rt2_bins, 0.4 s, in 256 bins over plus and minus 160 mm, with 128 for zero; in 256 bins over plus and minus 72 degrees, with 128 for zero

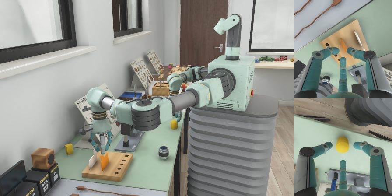R 369 -134 71, 0 0 -100, 1 100 0, 63, tips 0 -40 147, 34 19 147, -34 20 147. L 475 460 123, 0 0 -100, 97 25 0, 24, tips 0 20 146, 17 -10 146, -17 -10 146. Base. Camera -171 1250 670, 44 -84 -30, -89 -46 -2

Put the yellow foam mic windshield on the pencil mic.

0 129 128 118 128 128 128 142 128 128 128 128 128 128 128 128 128 128 128 128 128 128 128 212 128 128 128 128 128 128 128 128 128 128 128 128
